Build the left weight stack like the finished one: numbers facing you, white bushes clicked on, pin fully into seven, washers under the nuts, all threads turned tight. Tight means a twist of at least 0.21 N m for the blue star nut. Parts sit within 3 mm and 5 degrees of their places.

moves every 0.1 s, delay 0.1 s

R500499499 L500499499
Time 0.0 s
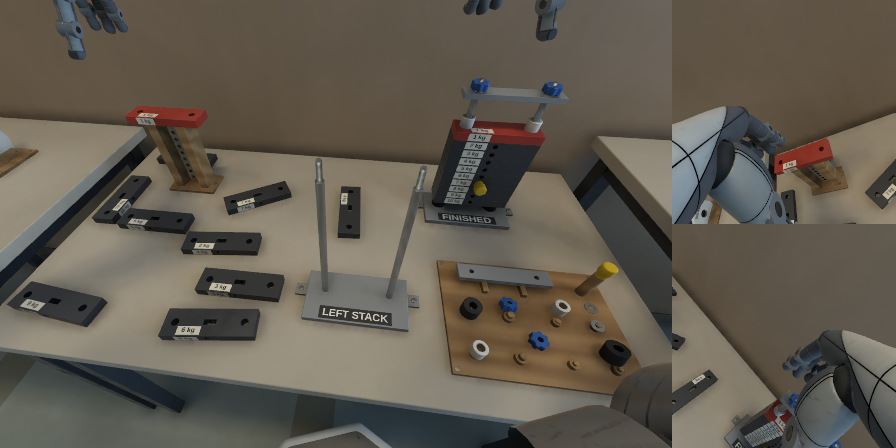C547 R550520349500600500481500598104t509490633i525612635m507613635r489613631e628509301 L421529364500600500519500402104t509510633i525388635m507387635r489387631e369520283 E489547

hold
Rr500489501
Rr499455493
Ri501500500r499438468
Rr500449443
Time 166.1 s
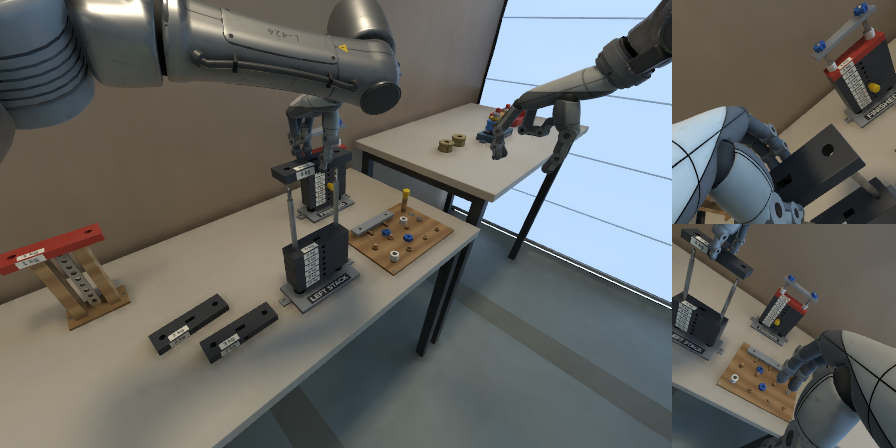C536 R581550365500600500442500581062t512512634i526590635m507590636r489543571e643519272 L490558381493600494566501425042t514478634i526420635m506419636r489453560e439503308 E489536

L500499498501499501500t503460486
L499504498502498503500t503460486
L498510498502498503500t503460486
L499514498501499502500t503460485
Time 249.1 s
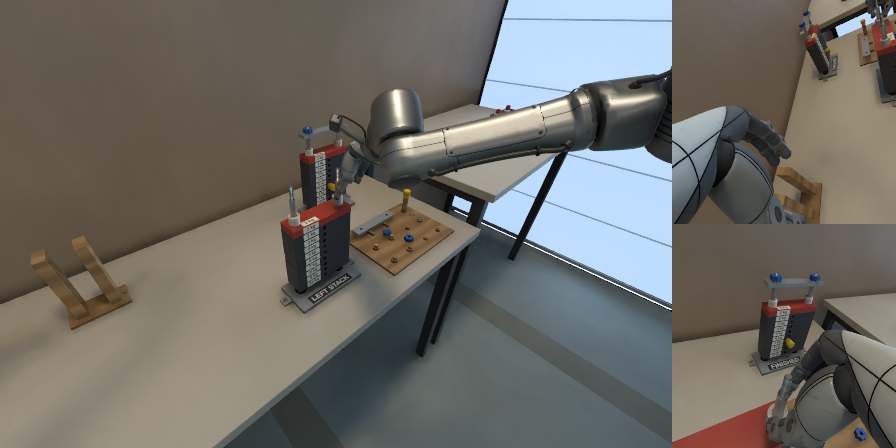C536 R503580391461592501507501600008t516534634i517568635m507547580r489543571e602519326 L376550325501600499476499403062t512488634i526410635m507410635r489457571e353519217 E489536

Rt500499500i500499500m499500500r500500501
Rr500500501
Rt500514495i502486495m500500499r500500499
Rt504536483i507466482m500500497r500500497
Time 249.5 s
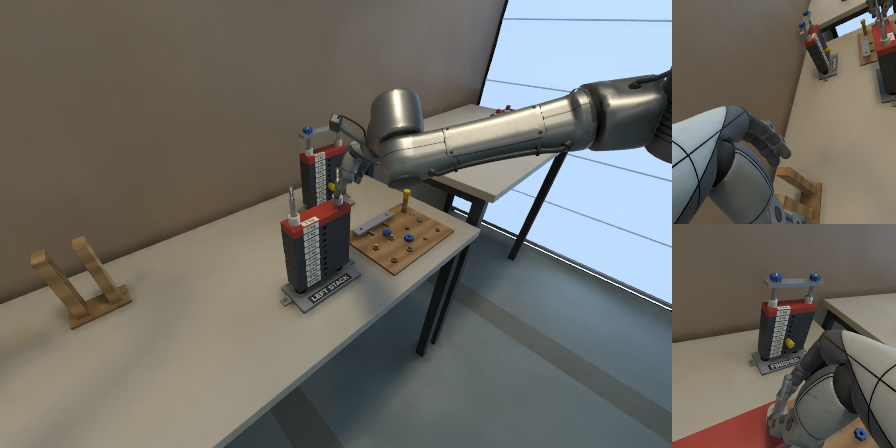C536 R503580391461592501507501600005t516535633i517566635m506547580r489543571e602519326 L376550325501600499476499403062t512488634i526410635m507410635r489457571e353519217 E489536

Rt507545472i510457471m500500496r500500497
Rt506542475i509460474m500500497r500500497
Rt506540476i509461475m500500497r500500497
Rt505537480i508463478m500500497r500500497
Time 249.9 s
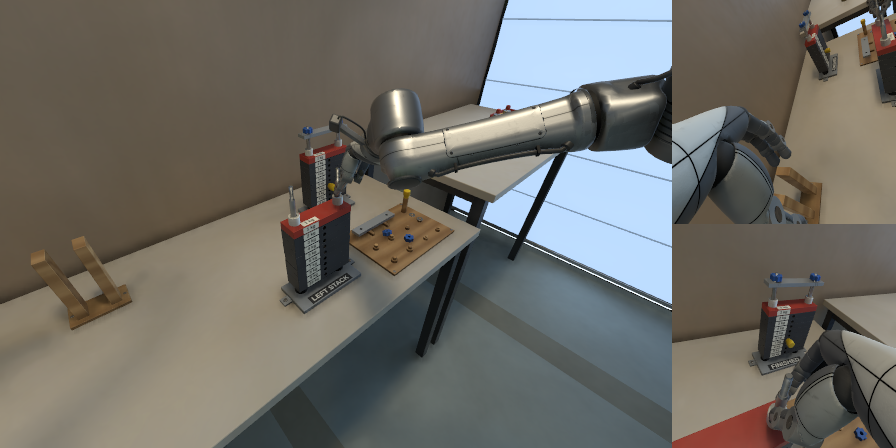C536 R503580391461592502507501600000t517541632i518562633m507547575r489543567e602519326 L376550325501600499476499403062t512488634i526410635m507410635r489457571e353519217 E489536

Rt504532483i507467482m500500497r500501497
Rt503528487i506472486m500500497r500501497
R501499499t502523490i504477489m500500497r500501497
Rt501519493i503481492m500500497r500501497
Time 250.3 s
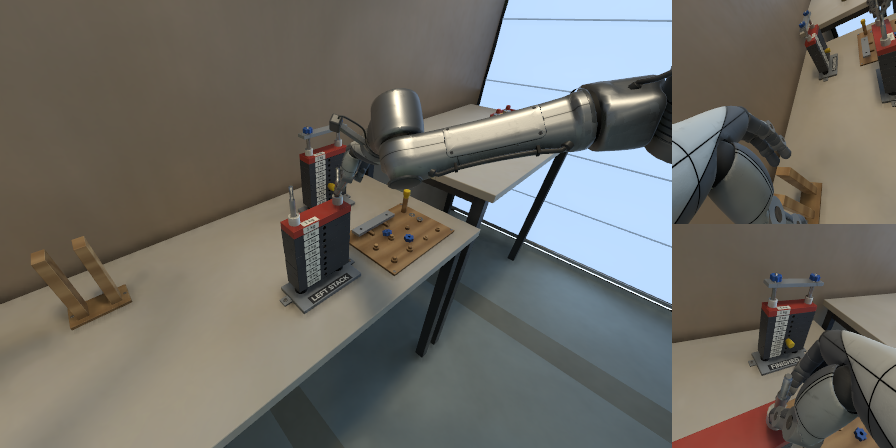C536 R503580391461592502507501600000t517540632i517562634m507547572r489544563e602519326 L376550325501600499476499403062t512488634i526410635m507410635r489457571e353519217 E489536

R501500499t501516494i502483493m500501497
R501503499t501515495i502484494r500501499
R501506499t501515494i503485494r500501499
R501510499t501517493i503483493m500501499
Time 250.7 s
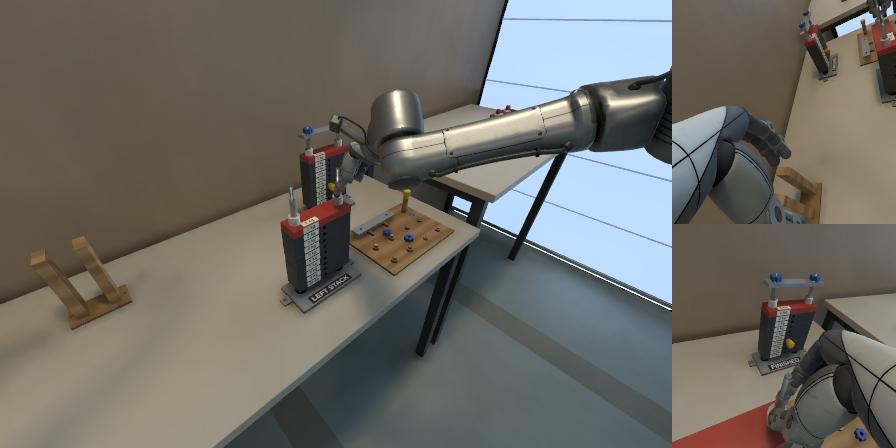C536 R503580392460592502507501600000t517540633i517562634m507548568r489546561e602519326 L376550325501600499476500403062t512488634i526410635m507410635r489457571e353520217 E489536

R501515499t502520492i504480491
R501519499t502525489i504474488
R501522499t503531485i504471485
R500522499t504537480i504466480e496508505
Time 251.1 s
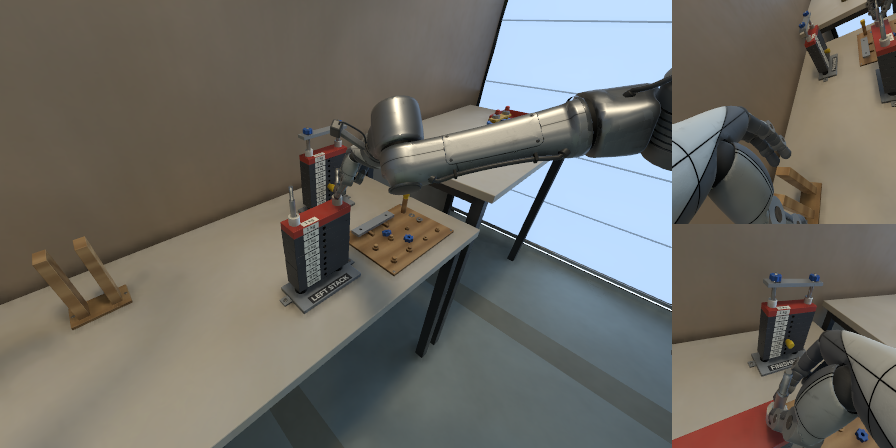C536 R503581392460591503507500600000t517540632i521561633m507549568r489546560e602521328 L376550326501600500476500403062t512488634i526410635m507410635r489457571e352520218 E489536

R500521499t504536481
R501515499t504536482i505467482
R501508498t504534483i505469484
R501502498t504532484i505471485
